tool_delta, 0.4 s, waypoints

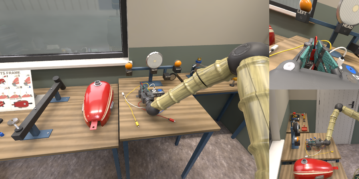R 63 517 760, -22 0 98, 98 0 22, 12. Camera 593, 0 57 82, 100 0 0

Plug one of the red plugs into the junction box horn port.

R495501501500497500488
